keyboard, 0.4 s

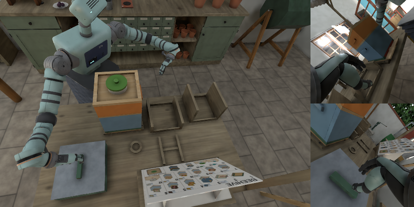R -325 795 185, 1 100 1, 99 -1 17, 36, tips 12 15 104, 20 63 105, 6 64 106. L 118 810 839, -20 88 -43, 37 48 80, 37, tips 12 -14 104, 20 -64 105, 5 -64 105. Base. Camera 985, 7 82 57, 100 -8 0

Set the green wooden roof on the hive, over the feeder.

R> a1 f44 s3
